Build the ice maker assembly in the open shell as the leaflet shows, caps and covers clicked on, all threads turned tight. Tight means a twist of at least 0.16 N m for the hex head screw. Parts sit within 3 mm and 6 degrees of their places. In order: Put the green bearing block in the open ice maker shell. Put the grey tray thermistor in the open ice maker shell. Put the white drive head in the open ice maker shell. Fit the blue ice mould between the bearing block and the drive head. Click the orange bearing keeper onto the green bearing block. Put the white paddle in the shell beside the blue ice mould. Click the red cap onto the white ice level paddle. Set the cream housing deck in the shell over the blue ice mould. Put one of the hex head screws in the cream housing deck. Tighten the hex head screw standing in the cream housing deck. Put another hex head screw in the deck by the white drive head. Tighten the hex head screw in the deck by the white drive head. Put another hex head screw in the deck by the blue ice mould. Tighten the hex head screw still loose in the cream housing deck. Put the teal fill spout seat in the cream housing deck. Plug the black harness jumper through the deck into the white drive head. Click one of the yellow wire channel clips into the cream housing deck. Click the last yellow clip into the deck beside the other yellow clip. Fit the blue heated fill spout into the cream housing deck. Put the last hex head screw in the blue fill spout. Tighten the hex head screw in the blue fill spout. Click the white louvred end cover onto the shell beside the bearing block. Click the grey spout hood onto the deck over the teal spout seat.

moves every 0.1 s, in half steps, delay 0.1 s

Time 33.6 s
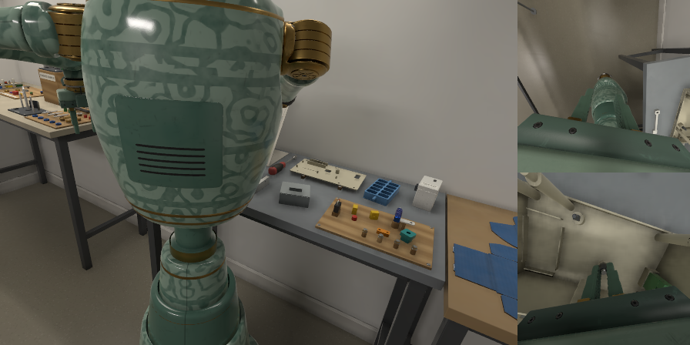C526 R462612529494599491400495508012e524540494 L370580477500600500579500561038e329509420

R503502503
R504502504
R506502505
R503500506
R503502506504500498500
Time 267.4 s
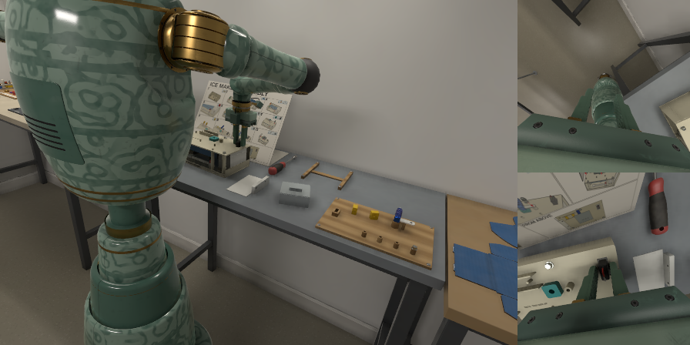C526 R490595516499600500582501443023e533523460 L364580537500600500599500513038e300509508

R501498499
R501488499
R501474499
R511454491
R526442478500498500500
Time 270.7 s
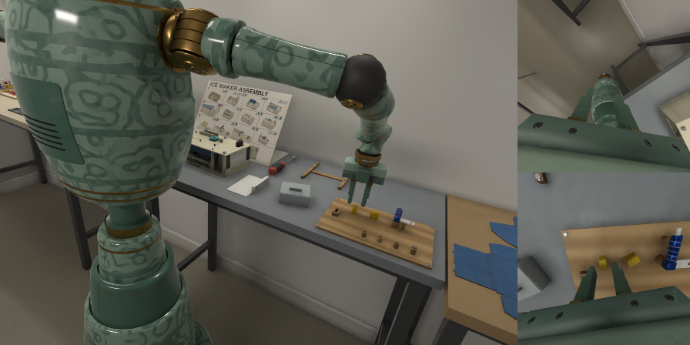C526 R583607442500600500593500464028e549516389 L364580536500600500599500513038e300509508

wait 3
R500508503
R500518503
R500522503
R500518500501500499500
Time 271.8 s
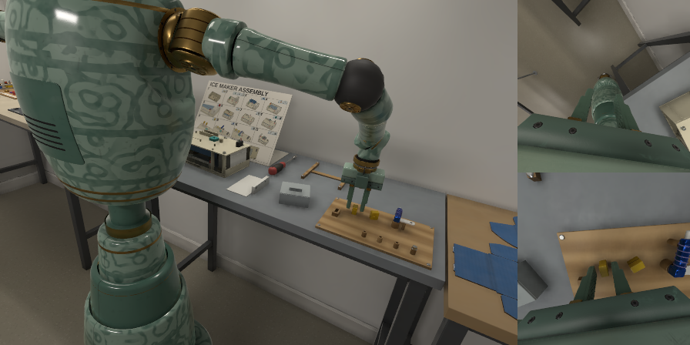C526 R583611442501600501593500464028e549518391 L364580536500600500599500513038e300509508

hold
hold
hold
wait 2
R499488501
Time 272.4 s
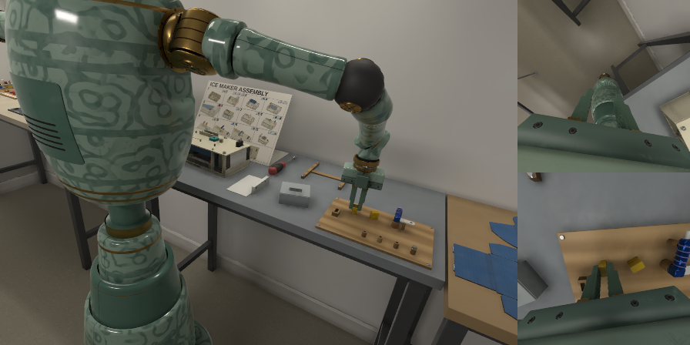C526 R583611442501600501593500464013e549518391 L364580536500600500599500513038e300509508

R494472503
R479452516
R457440534501502501500
R434438551500504503500
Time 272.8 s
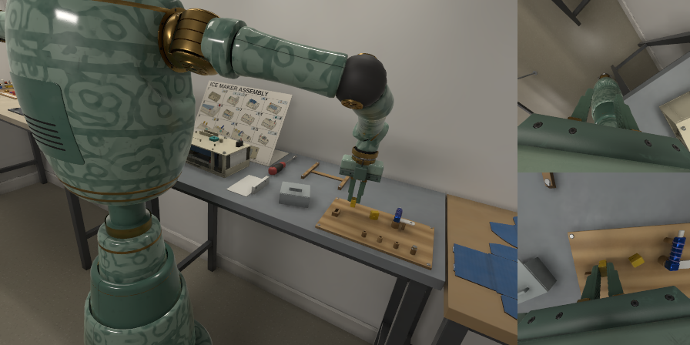C526 R579603446501600501593500463013e548515388 L364580536500600500599500513038e300509508

R418442565499506501500
R408450573e508494527
R404456577500504500500e510498536
R401462577501506501500e512500549
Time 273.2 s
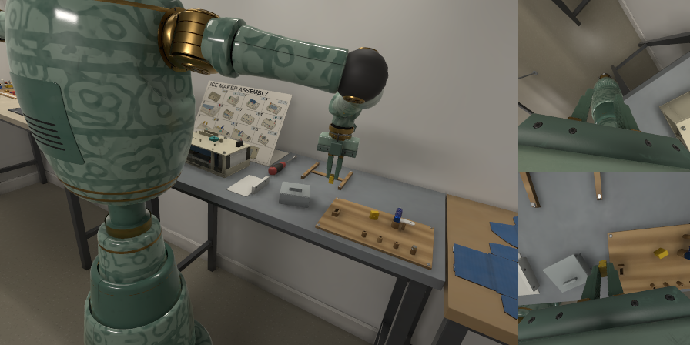C526 R560592460501600501592500460013e550513392 L364580536500600500599500513038e300508508

R400468576500506503500
R400470579499504501500
R400472579500504500500
R400474579500506500500
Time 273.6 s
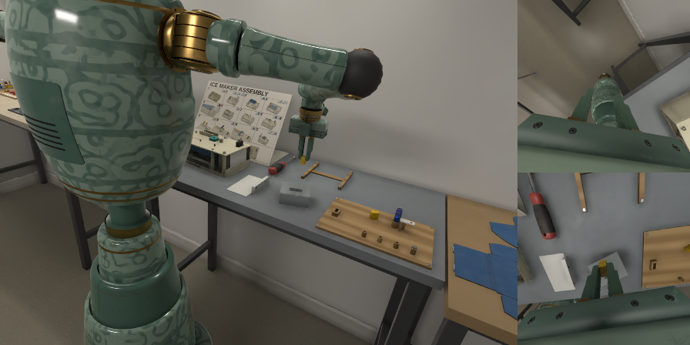C526 R539586476500600500590500457013e552514407 L364580536500600500599500513038e300509508

R401476577501506501500
R400480579501506501500
R400480579501506501500
R397482579500506500500
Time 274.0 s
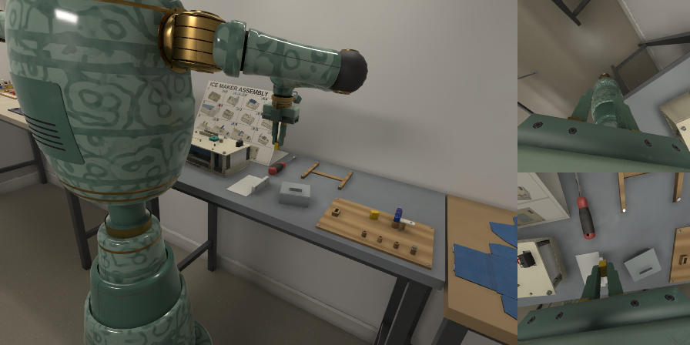C526 R516581495500600500588500453013e550515429 L364580536500600500599500513038e300509508

R397484579500504500500
R400486579501504501500
R400488579501506501500
R400490579501506501500
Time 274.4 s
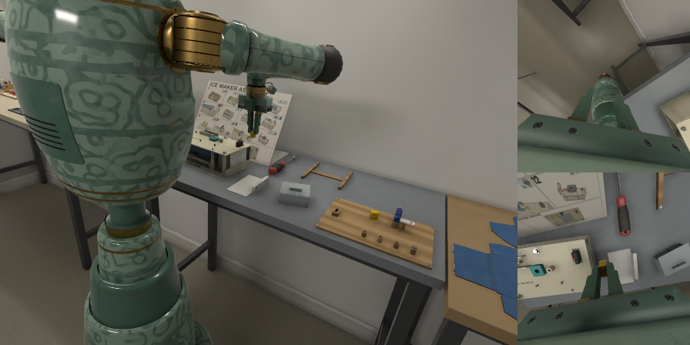C526 R495578511500600500586500449013e541514453 L364580536500600500599500513038e300509508

R398492580501506501500
R400496579
R402498576503504500500
R409500571503506500500
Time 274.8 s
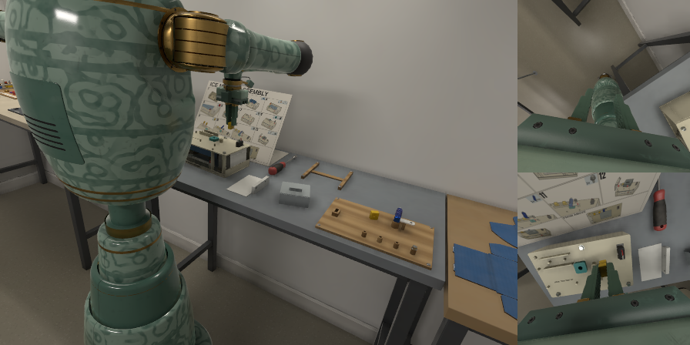C526 R476577526500600499585500447013e524513472 L364580537500600500599500513038e300509508

R418504565
R429510557501504501500
R437512551
R448518542501502501500
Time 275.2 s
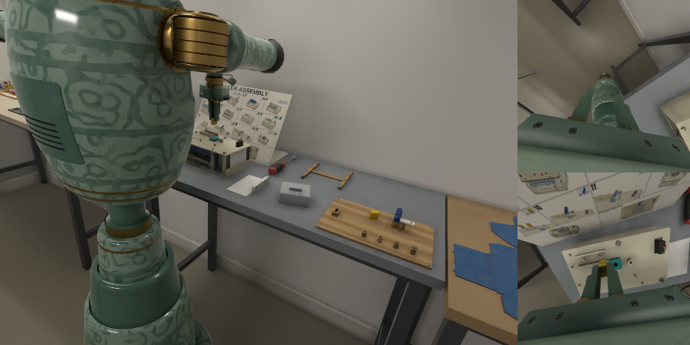C526 R461579538500600499583500444013e506514483 L364580537500600500599500513038e300509508

R457522534501502501500
R474524522
R489520512
R499512504
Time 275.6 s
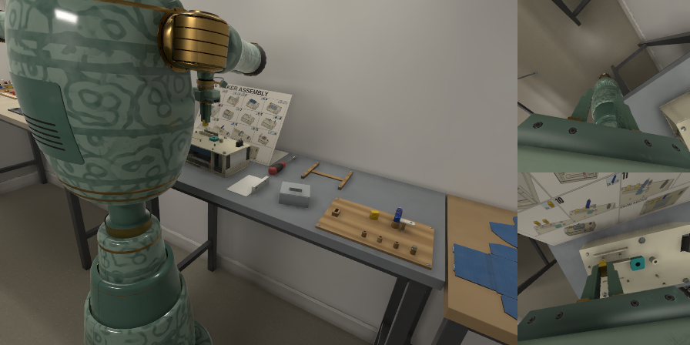C526 R454584543499600500582500443013e497518486 L364580537500600500599500513038e300509508

hold
hold
hold
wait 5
R500508497
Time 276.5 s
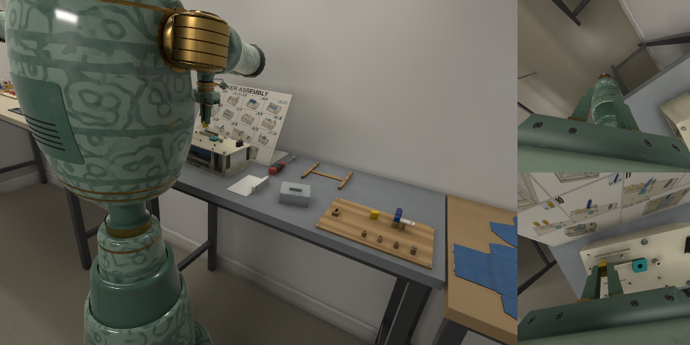C526 R454584543499600500582501443013e497518486 L364580537500600500599500513038e300509508

R498516496
R498520496
R499520499
R501518499
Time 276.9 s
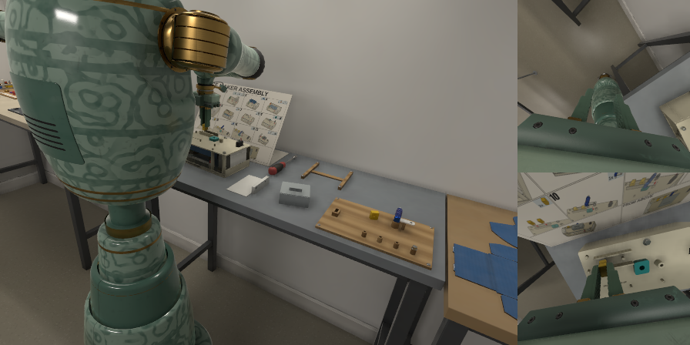C526 R454589543499600500582501443013e496520485 L364580537500600500599500513038e300509508

R501516499
hold
hold
hold
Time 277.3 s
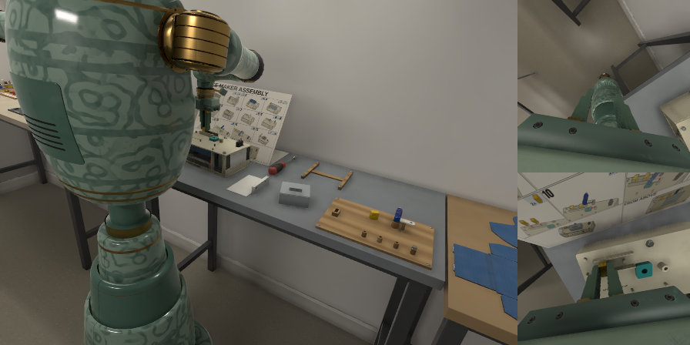C526 R454590543499600500582501443013e496522485 L364580537500600500599500513038e300509508

R500506500
R500512500
R499516499
R499518499
R500526497
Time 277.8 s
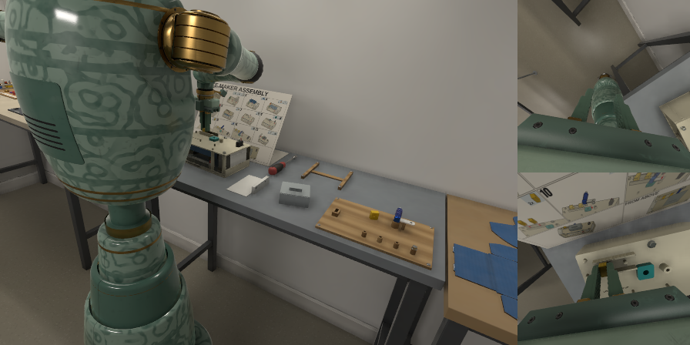C526 R454592543499600500582501443013e495523485 L364580536500600500599500513038e300509508

R500530500
hold
hold
hold
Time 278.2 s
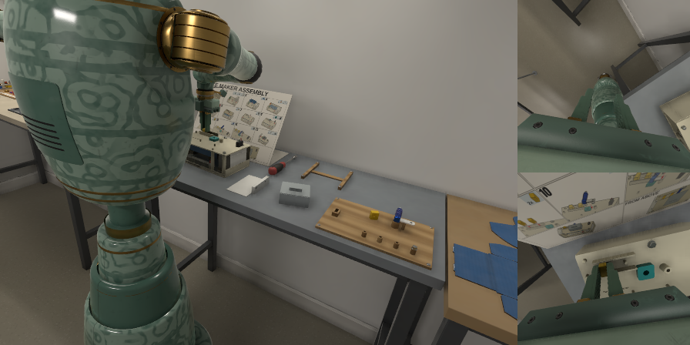C526 R454592543499600500582501443013e495523485 L364580536500600500599500513038e300509508

R500524500
R501516499
R500512500
R500508500
R500504500
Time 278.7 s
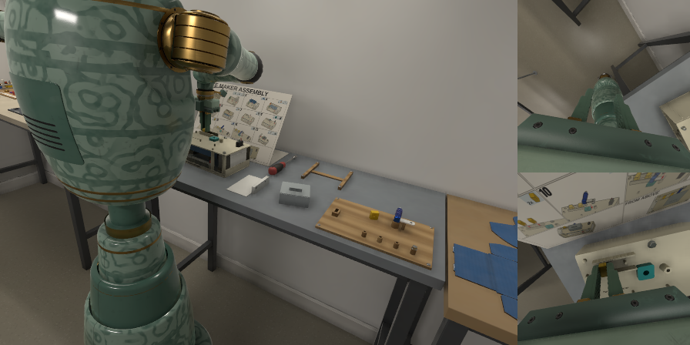C526 R454592543499600500582501443013e495523485 L364580536500600500599500513038e300509508

R500502500
R500498500
R500496500
hold
hold
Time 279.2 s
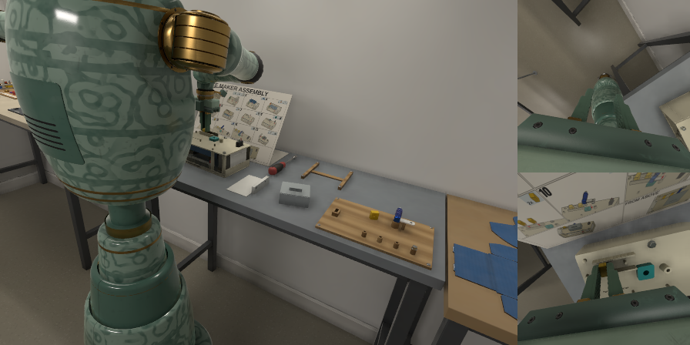C526 R454592543499600500582501443013e495523485 L364580537500600500599500513038e300509508

hold
R500498500500500500510
hold
R500500497
hold
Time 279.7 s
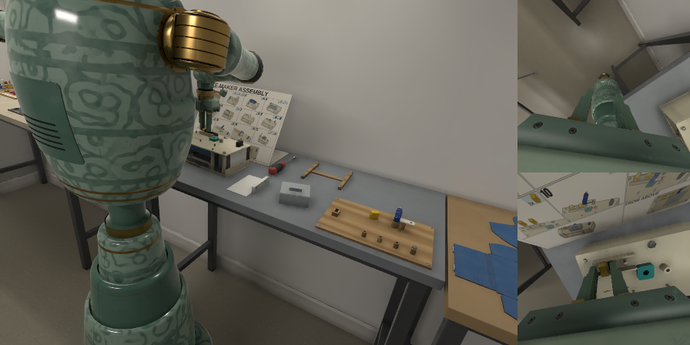C526 R454592543499600500582501443023e495523485 L364580537500600500599500513038e300509508

R501498499
R500488500
R504476496500502500500
R525468479500506500500
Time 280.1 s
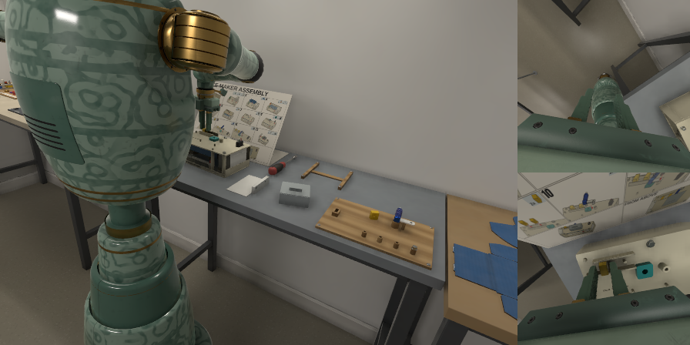C526 R454589543499600500582501443023e496521485 L364580537500600500599500513038e300509508

R552464461500510500500
R580472440500514500500
R598480427500518500500
R604488420497520500500
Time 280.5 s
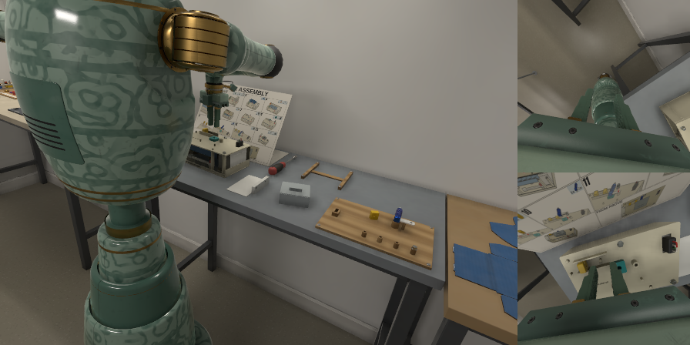C526 R471583530499600501575501434023e515516477 L364580537500600500599500513038e300509508

R603492418497522500505
R603494418497522500500
R604496420497520500500
R606500418499520499500
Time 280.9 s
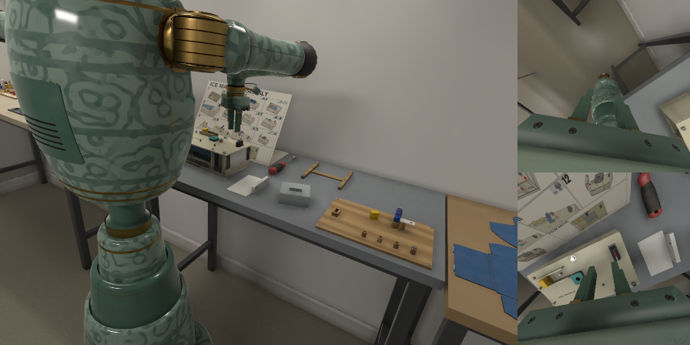C526 R493582513499600500565501424028e535513460 L364580537500600500599500513038e300509508

R606500418499520499500
R604502420497520500500
R604502420497520500500
R606504418499522499500
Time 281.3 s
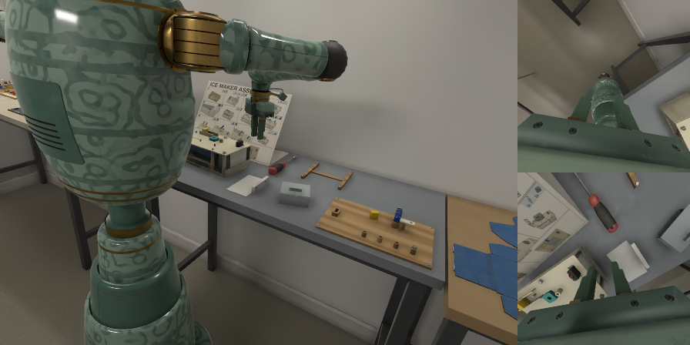C526 R512582499499600500555501416028e548511438 L364580537500600500599500513038e300509508

R606506418500520500500
R604508420500520500500
R603508421499520499500
R603510421499520499500
